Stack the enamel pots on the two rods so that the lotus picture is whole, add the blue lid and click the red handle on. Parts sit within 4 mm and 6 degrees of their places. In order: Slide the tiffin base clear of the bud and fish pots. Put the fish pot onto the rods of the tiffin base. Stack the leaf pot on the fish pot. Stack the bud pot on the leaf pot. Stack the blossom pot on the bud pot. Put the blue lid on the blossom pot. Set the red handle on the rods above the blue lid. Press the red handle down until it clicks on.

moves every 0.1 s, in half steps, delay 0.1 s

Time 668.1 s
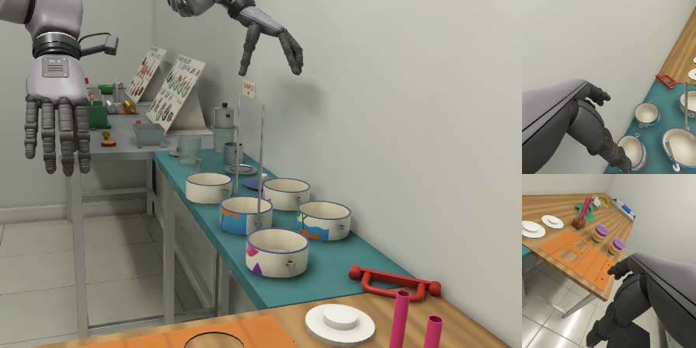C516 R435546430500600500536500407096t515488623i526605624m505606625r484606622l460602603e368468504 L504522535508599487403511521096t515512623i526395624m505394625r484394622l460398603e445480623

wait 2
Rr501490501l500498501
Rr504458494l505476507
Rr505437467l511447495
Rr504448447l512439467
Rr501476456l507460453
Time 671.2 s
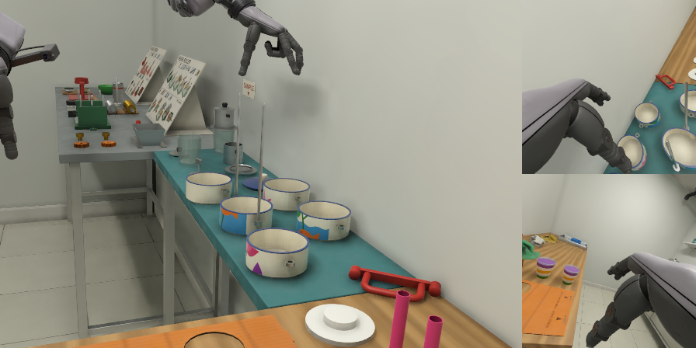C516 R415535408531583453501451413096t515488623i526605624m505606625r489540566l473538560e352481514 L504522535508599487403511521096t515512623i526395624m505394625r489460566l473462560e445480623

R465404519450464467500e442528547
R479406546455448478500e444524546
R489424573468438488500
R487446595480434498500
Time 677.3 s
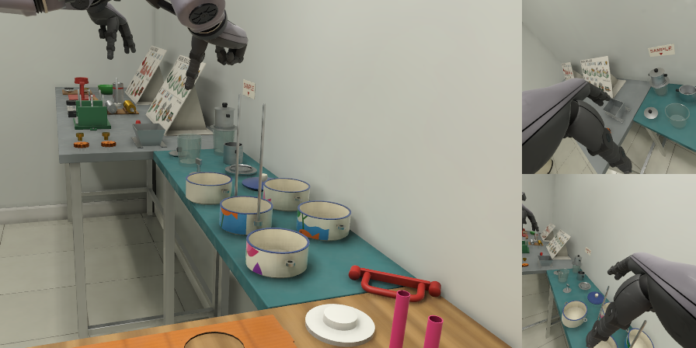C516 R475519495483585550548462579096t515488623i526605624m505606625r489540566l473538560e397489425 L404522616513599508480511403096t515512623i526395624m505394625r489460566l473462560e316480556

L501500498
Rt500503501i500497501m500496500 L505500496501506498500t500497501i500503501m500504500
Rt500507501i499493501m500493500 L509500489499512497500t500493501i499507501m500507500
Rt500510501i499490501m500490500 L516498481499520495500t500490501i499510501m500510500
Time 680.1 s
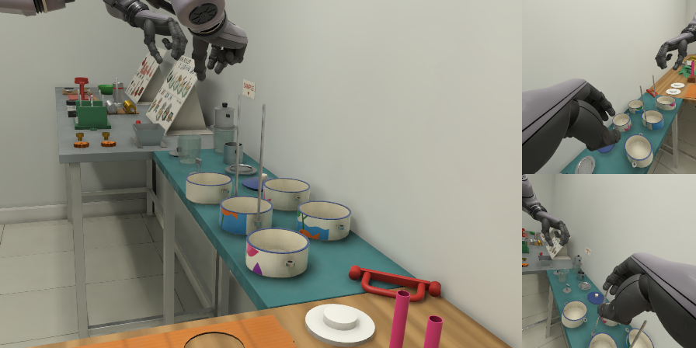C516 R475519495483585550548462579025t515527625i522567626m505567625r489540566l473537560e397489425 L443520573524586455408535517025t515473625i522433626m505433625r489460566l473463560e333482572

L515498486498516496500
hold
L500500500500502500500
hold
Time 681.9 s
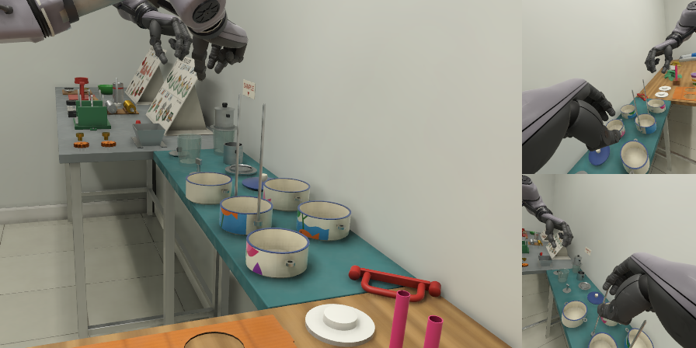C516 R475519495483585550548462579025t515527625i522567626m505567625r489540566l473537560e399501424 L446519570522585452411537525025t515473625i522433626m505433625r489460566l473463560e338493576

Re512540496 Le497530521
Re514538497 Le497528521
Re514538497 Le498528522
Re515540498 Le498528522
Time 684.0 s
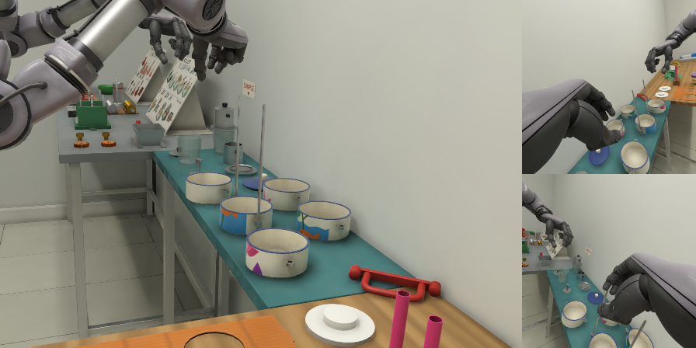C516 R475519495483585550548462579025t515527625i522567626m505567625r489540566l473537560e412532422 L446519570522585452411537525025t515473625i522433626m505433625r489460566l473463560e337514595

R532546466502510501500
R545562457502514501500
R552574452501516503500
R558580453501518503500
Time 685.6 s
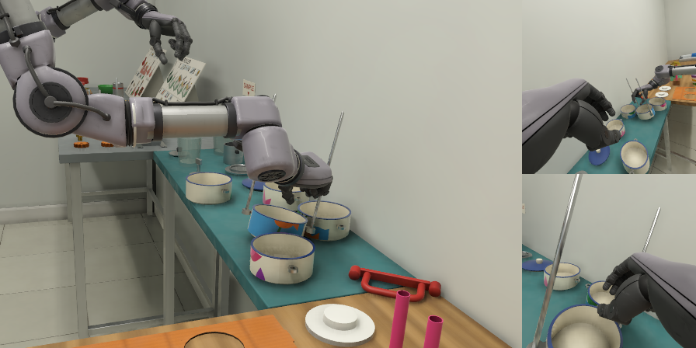C516 R523578493501583556575462555025t515527625i522567626m505567625r489540566l473537560e429528434 L446519570522585452411537525025t515473625i522433626m505433625r489460566l473463560e337514595

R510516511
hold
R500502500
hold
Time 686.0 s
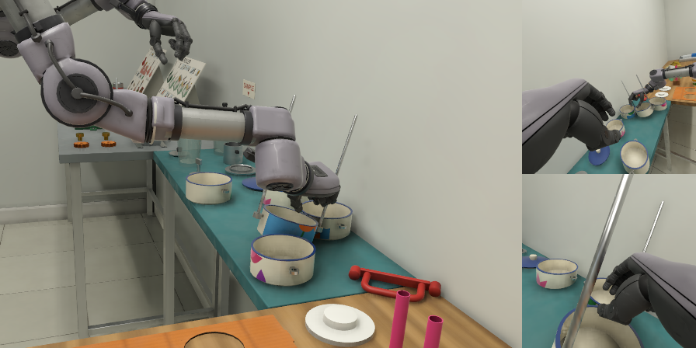C516 R526582496501583555575462555025t515527625i522567626m505567625r489540566l473537560e434526439 L446519570522585452411537525025t515473625i522433626m505433625r489460566l473463560e337514595

hold
R502504501
R503510502499502502500
R505520503
R505530503t500503500i500497500m500498500
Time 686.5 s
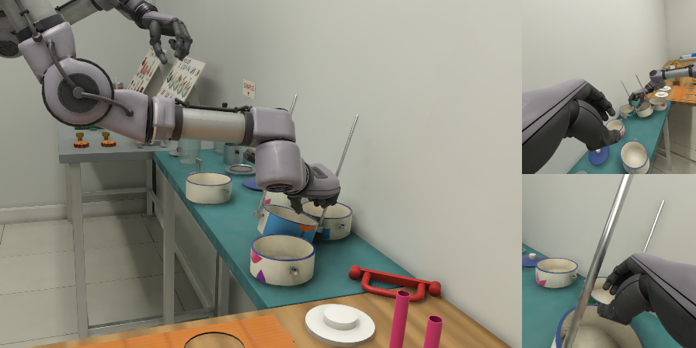C516 R526583496501584555575463555025t515527625i522567626m505567625r489540566l473537560e434525439 L446519570522585452411537525025t515473625i522433626m505433625r489460566l473463560e337514595

R505534503t500506500i499493500m500495500
R503534502t500506500m500495500
R502526501t500505500i499493500m500495500
R500518500t500505500i499493500m500495500
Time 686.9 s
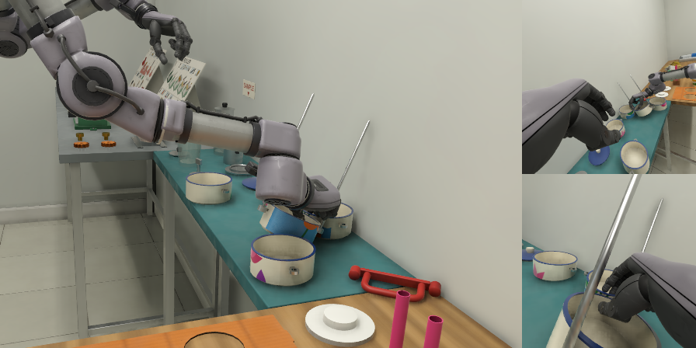C516 R527590497501584555575463554016t515531625i522561626m505563625r489540566l473537560e439523441 L446519570522585452411537525025t515473625i522433626m505433625r489460566l473463560e337514595

R500510500t499500500i500498499m500495500
Rt499501499i500496498m500499499
Rt500507498i499493498m500496498r500500499l500500499
Rt500514496i499489497m500494497r500500497l500500497
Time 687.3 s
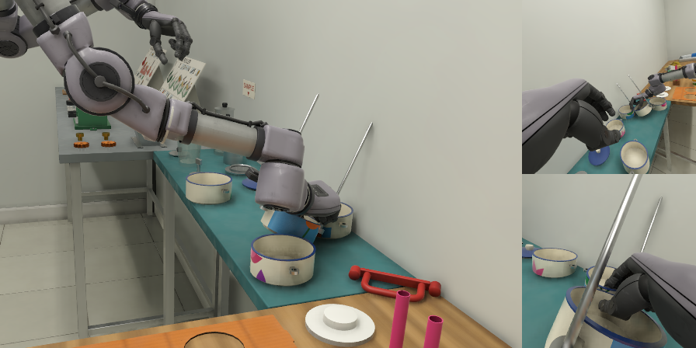C516 R528592497502584555575463554011t516533625i522560626m505560626r489540566l473537560e441522442 L446519570522585452411537525025t515473625i522433626m505433625r489460566l473463560e337514595

Rt501517494i499487496m500491496
Rr500500497
Rr500500497l500500498
Rl500500498
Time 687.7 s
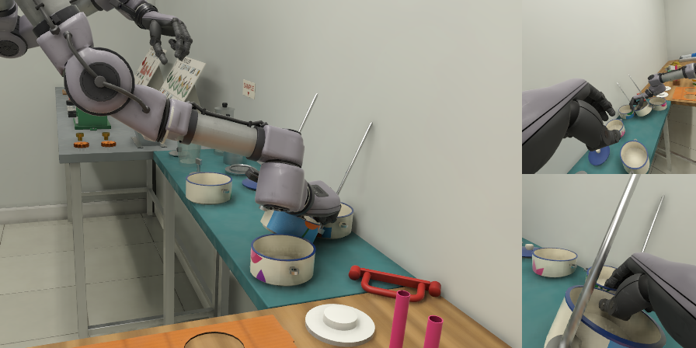C516 R528592497501584555575463554009t516535624i521559626m505560625r489540563l473537557e441522442 L446519570522585452411537525025t515473625i522433626m505433625r489460566l473463560e337514595

R500500500r500500497l500500498
Rt500515495r500501497l500500498
hold
Rr500501498l500501498
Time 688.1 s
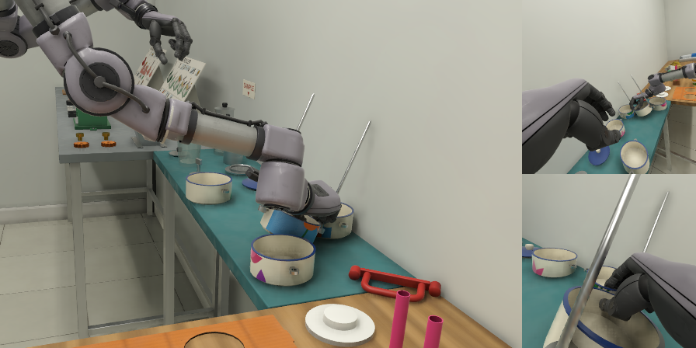C516 R528591497501584555575463555008t516535624i521558626m505559625r489540559l473537554e441522442 L446519570522585452411537525025t515473625i522433626m505433625r489460566l473463560e337514595

R500500500500500500500
hold
Rr500501499l500501499
hold
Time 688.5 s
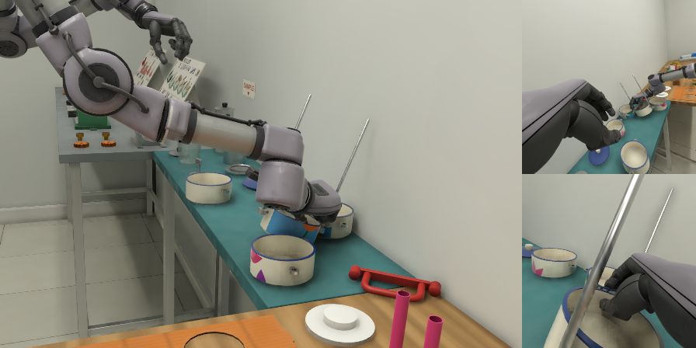C516 R528591497502584555575463555007t516536624i521557626m505558625r488541557l473538553e441522442 L446519570522585452411537525025t515473625i522433626m505433625r489460566l473463560e337514595

Ri499490496m500494497l500501499
Rt500507498i500495498m500497498
Rt500499500i500501500m500501500r500499501l500499501
Rl500499501
Rt500499500
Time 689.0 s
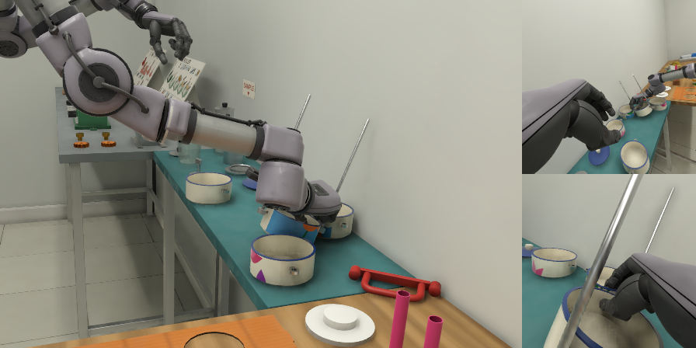C516 R528591497502584555575463555009t516535624i521559626m505559625r488541556l473539552e441522442 L446519570522585452411537525025t515473625i522433626m505433625r489460566l473463560e337514595

Rt500499500i500501500m500501500
Rt500498500
Rt500495500i500504500m500504500
Rt500495500i500504499m500504499
Ri500502499m500504499
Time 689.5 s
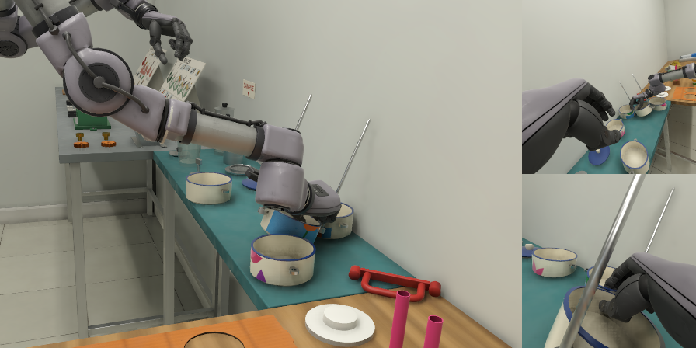C516 R528591497502584555575463555015t516531624i522562626m505562625r488541557l473538552e441522442 L446519570522585452411537525025t515473625i522433626m505433625r489460566l473463560e337514595

Rt500501500r500501500
Rt500499500i500504500m500505500r500500502l500500502
R499500502r500499506l500499504
R497494501m500504501r500499507l500499505
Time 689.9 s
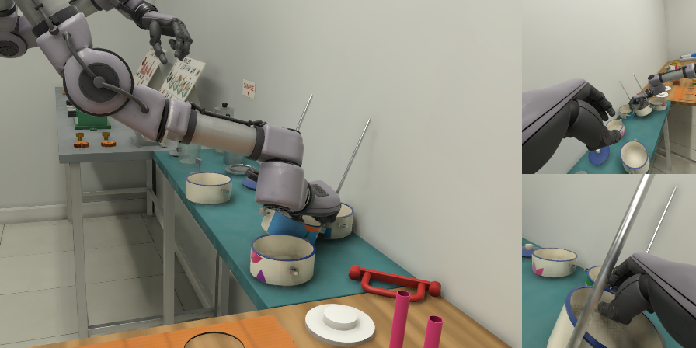C516 R528591497502584555575463555020t516530624i522564625m505565624r488541557l473538553e441522442 L446519570522585452411537525025t515473625i522433626m505433625r489460566l473463560e337514595

R496486500t500498501i500501500r500500506l500499505
R496478500r500500505l500500503
R496474500i500499500r500501506
R494474499m500499500r500501506
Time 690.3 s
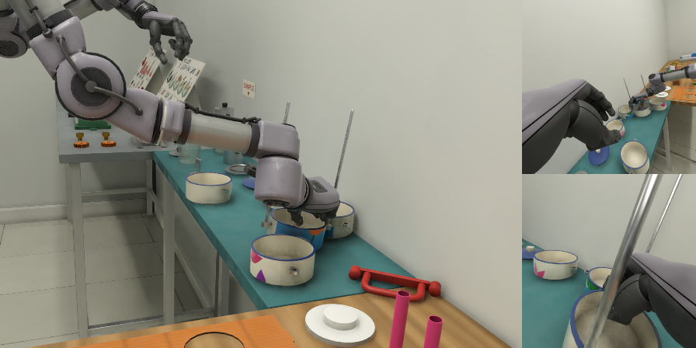C516 R527589497502584555575463554026t515527624i522568626m505569625r489540564l473537559e438524441 L446519570522585452411537525025t515473625i522433626m505433625r489460566l473463560e337514595

R492478498m500498500r500500501
R489482496m500497500r500500498
R487486495r500499497
R485492493
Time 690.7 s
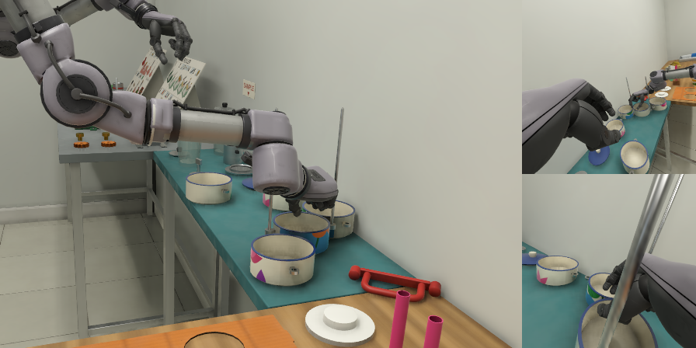C516 R525584496501584555575463555025t515527625i522566625m505568625r489540568l473538559e433526439 L446519570522585452411537525025t515473625i522433626m505433625r489460566l473463560e337514595

R487496495
R487496495
R487496495
R484498495
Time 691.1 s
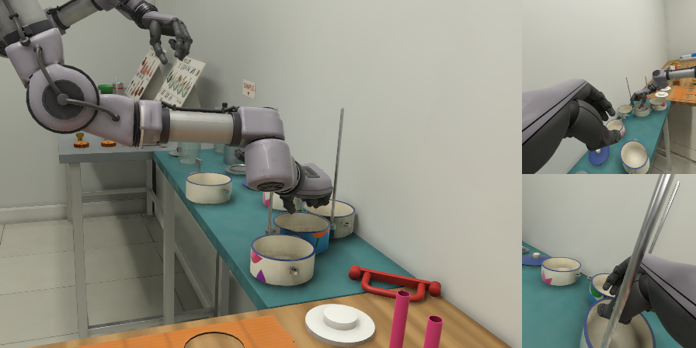C516 R522582495501584555575463555024t515527625i522566625m505566625r489540566l473538559e428528437 L446519570522585452411537525025t515473625i522433626m505433625r489460566l473463560e337514595

R486498496
R485500493
R485500491
R486498492
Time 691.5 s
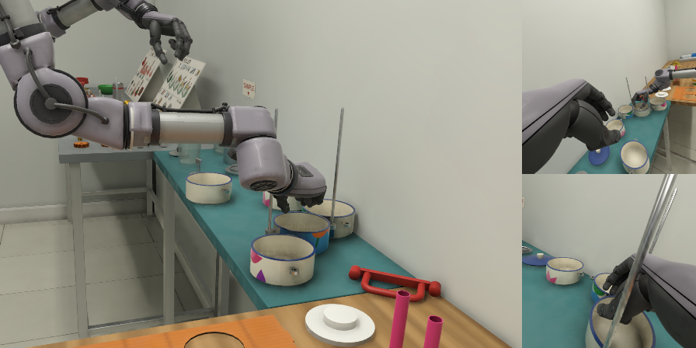C516 R519582493501584555575463555024t515527625i522566625m505566625r489540566l473538559e425530435 L446519570522585452411537525025t515473625i522433626m505433625r489460566l473463560e337514595

R488500493
R493500496
R497500498t499500500
hold
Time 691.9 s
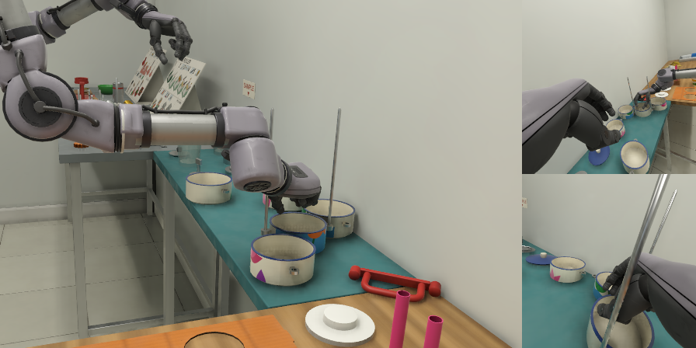C516 R517582492501584555575463555024t515527625i522566625m505566625r489540566l473538559e423530433 L446519570522585452411537525025t515473625i522433626m505433625r489460566l473463560e337514595

Rt499500499
Rt500501499
R503500499t500500499i500501500
R507498497500498500500
R512496491500494500500t500499501
R519492484500492500500
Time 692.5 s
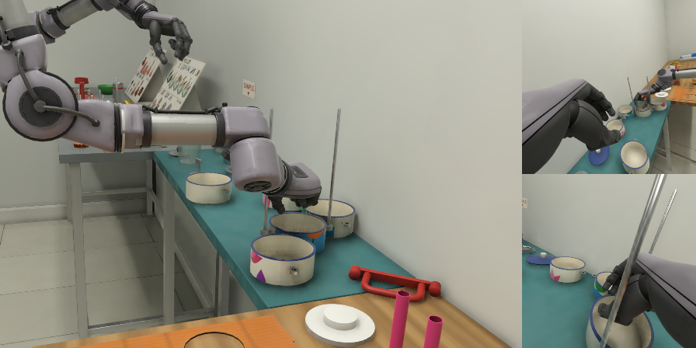C516 R517582492501584555575463555024t515528624i522567625m505566625r489540566l473538559e424530433 L446519570522585452411537525025t515473625i522433626m505433625r489460566l473463560e337514595

R518490474499484497500
R508488463496476495500
R497484451493470491500
R488480446493466491500
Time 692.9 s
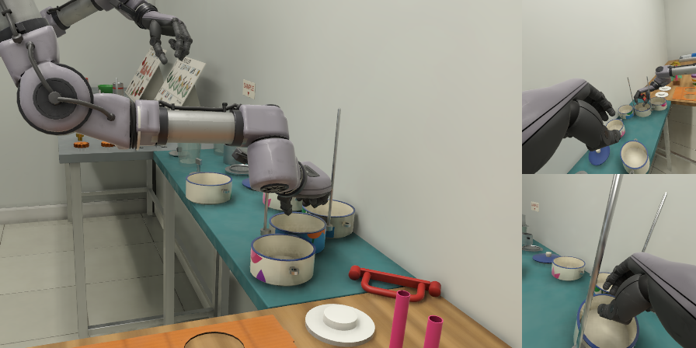C516 R520579485496585553565463566025t514527625i522567625m505566625r489540566l473538559e432526427 L446519570522585452411537525025t515473625i522433626m505433625r489460566l473463560e337514595

R483480443493464491500
R482482440493462489500
R479482441493462489500
R478482443493462491500
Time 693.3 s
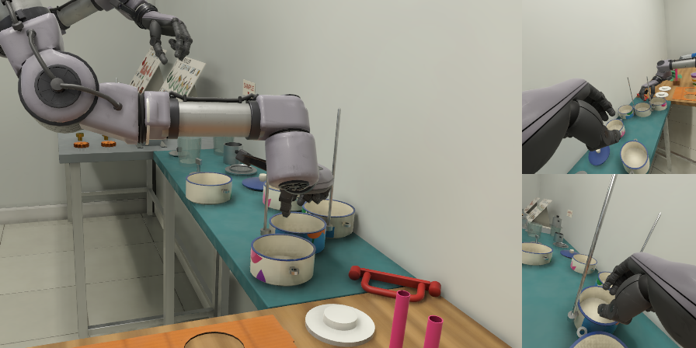C516 R516576474490588547545462581025t514527625i522567625m505566625r489540566l473538559e436523420 L446519570522585452411537525025t515473625i522433626m505433625r489460566l473463560e337514595

R477484442493462491500
R477486442492462490500
R474488442492462490500
R474488442492462490500
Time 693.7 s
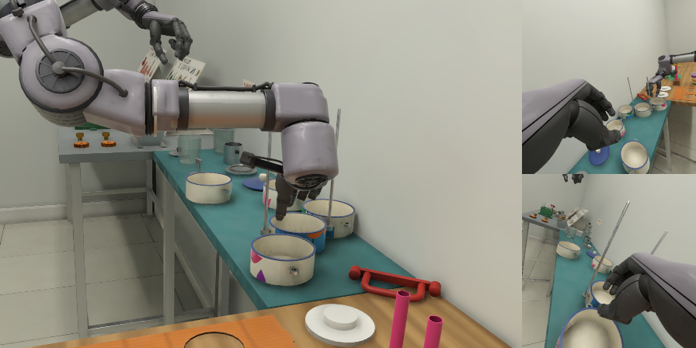C516 R511573461485591539518464592025t514527625i522567625m505566625r489540566l473538559e439518413 L446519570522585452411537525025t515473625i522433626m505433625r489460566l473463560e337514595

R473492444492462490500
R470500445492462490500
R470506445493462491500
R469512447493462491500
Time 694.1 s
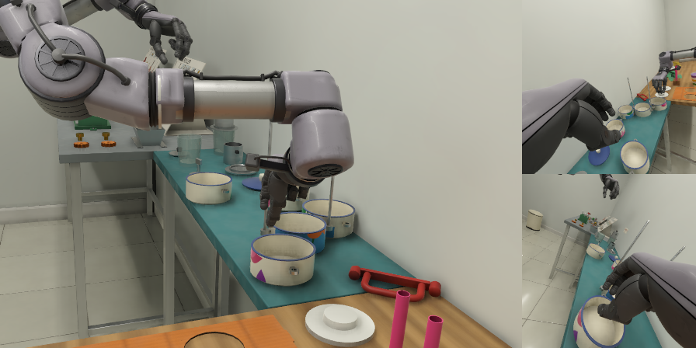C516 R505571449483594529489469595025t514527625i522567625m505566625r489540566l473538559e441515409 L446519570522585452411537525025t515473625i522433626m505433625r489460566l473463560e337514595

R471512448492464490500
R473510449492464490500
R477508456493470491500
R486504468496480495500
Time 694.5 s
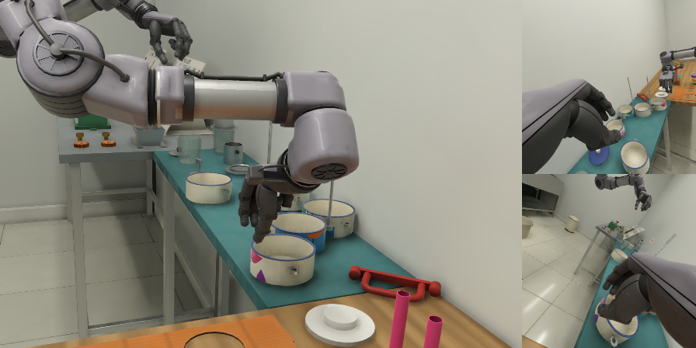C516 R499574437484597519462476589025t514527625i522567625m505566625r489540566l473538559e442514407 L446519570522585452411537525025t515473625i522433626m505433625r489460566l473463560e337514595

R491502483497488498500
hold
hold
hold
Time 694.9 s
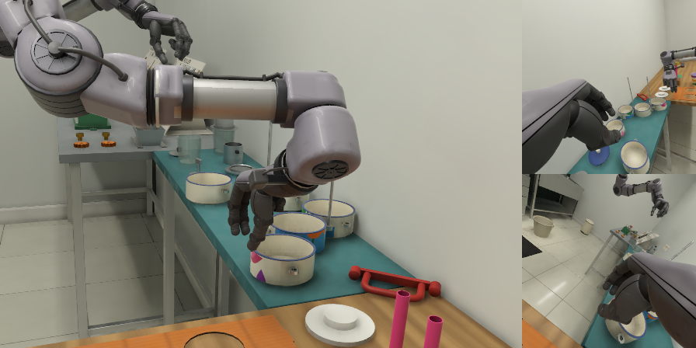C516 R497574432485598515452479585025t514527625i522567625m505566625r489540566l473538559e442514406 L446519570522585452411537525025t515473625i522433626m505433625r489460566l473463560e337514595

hold
B504502500
B513506500
B526513500
B539519500
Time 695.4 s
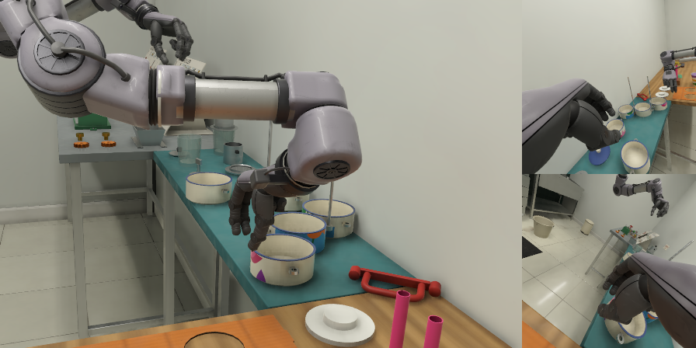C516 R498574433484598515452479585025t514527625i522567625m505566625r489540566l473538559e443514408 L447520571522585452411537525025t515473625i522433626m505433625r489460566l473463560e339514597

B548523500
B553525500
B554526499
B552525499
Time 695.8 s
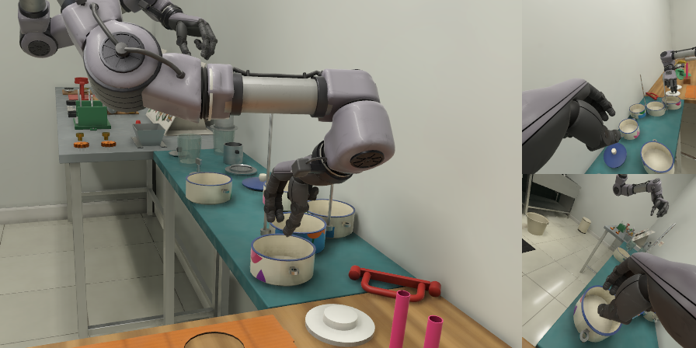C516 R515574452485598515452479585025t514527625i522567625m505566625r489540566l473538559e462514428 L464520590522585452411537525025t515473625i522433626m505433625r489460566l473463560e358514617

B546522500
B537518500
B525512500
B512506500
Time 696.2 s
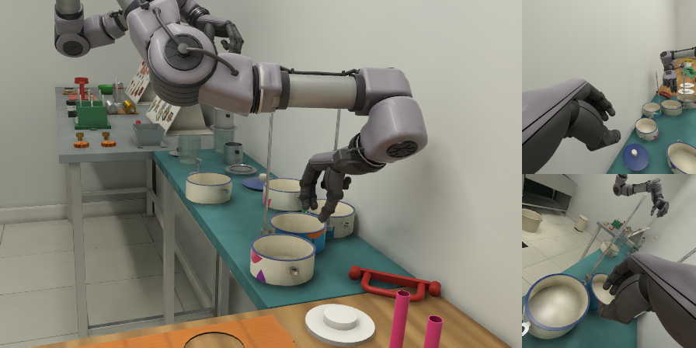C516 R528574466485598515452479585025t514527625i522567625m505566625r489540566l473538559e473514440 L477519604522585452411538526025t515473625i522433626m505433625r489460566l473463560e368514629

hold
hold
hold
hold
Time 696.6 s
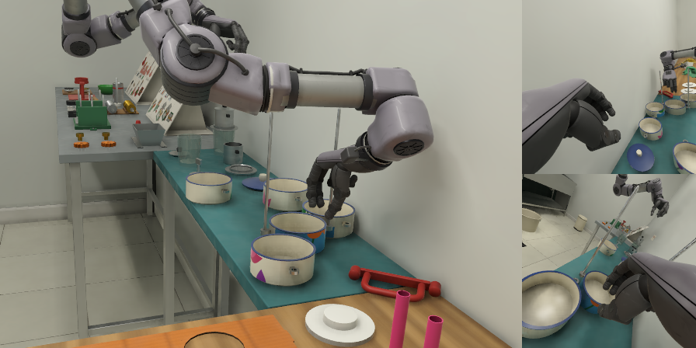C516 R530574468484598515452479585025t514527625i522567625m505566625r489540566l473538559e475514442 L479519606522585452411537526025t515473625i522433626m505433625r489460566l473463560e371514631

hold
hold
R498508503
R497516510
R492530516500498500500
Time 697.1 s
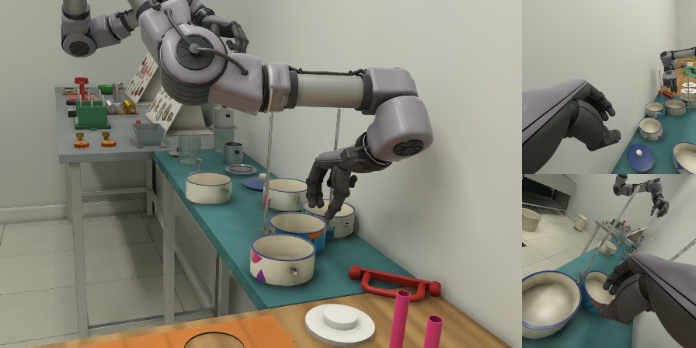C516 R530575468485598515452479585025t514527625i522567625m505566625r489540566l473538559e475514442 L479519606522585452411537525025t515473625i522433626m505433625r489460566l473463560e370514631

R490540520
R490546520501498498500
R492548516t501503500i500498500m500498500
R497544510498498499500t501506500i499495500m500495500
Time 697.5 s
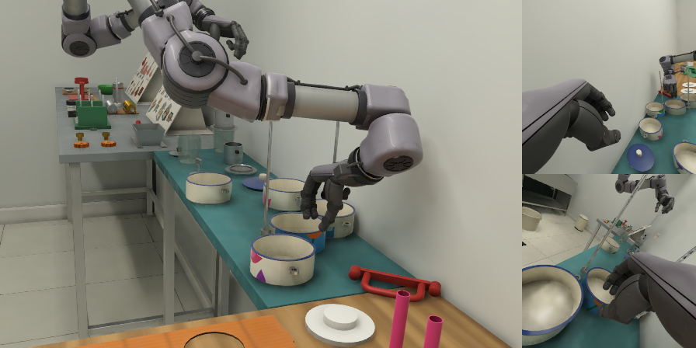C516 R528584472485598516451479584025t514527625i522567625m505566625r489540566l473538559e475517449 L479519606522585452411537525025t515473625i522433626m505433625r489460566l473463560e370514631

R500538504t500506500i499495500m500495500
R499530502t500506500i499494500m500495500
R500518500500500500500t500505500i499494500m500495500
R500508500t500505500i499494500m500495500
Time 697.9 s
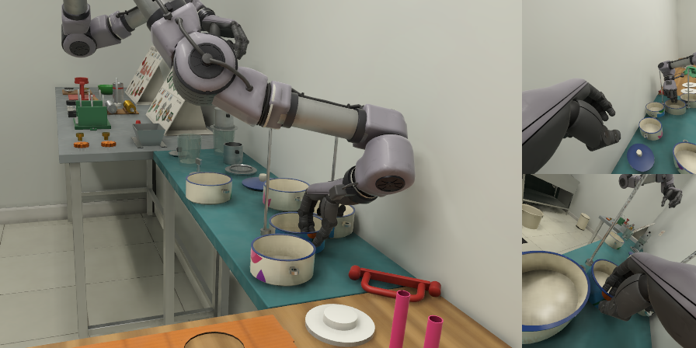C516 R528591473485598515450479584013t515533625i522562626m505561625r489540566l473538559e478516454 L479519606522585452411537525025t515473625i522433626m505433625r489460566l473463560e370514631

Rt500505500i499494500m500495500
Rt500506500i499494500m500495500
Rt500504500i499494500m500495500
Rt500504499i500497499m500499499
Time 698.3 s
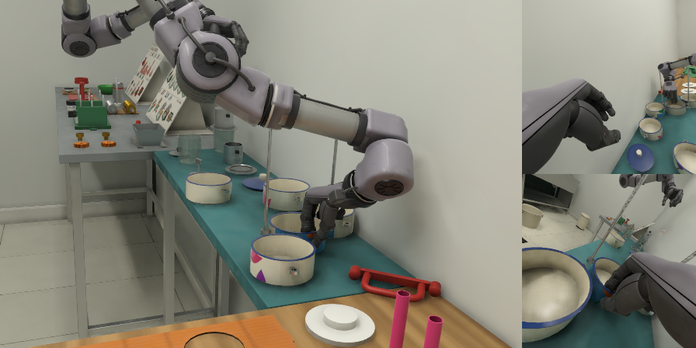C516 R528592473485598515450479584001t515539625i521554626m505555626r489540566l473538559e479516454 L479519606522585452411537525025t515473625i522433626m505433625r489460566l473463560e370514631

Rt501509496i500495497m500496497r500500498l500500499
Rt502516494i499492496m500494496r500500497l500500497
Rt502519492i499491495m500493496
Rt502518493m500493497r500500497
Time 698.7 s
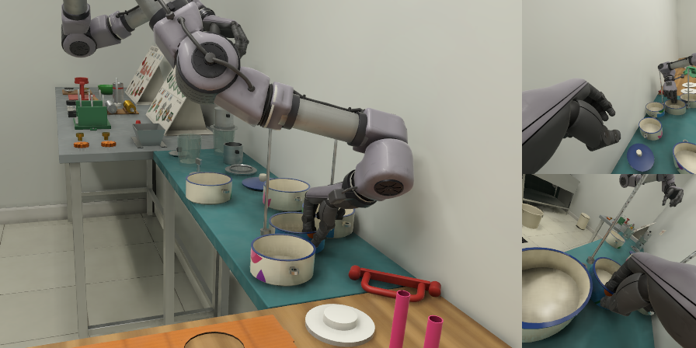C516 R528592473485598515450479584000t515540624i521553626m505554625r489540565l473538558e479516454 L479519606522585452411537525025t515473625i522433626m505433625r489460566l473463560e370514631

R495498504r500500497l500500498
R488498509500502500500i499490496m500492497l500500498
R475498515500506500500r500500497l500500498
R464496521500510500500l500501498
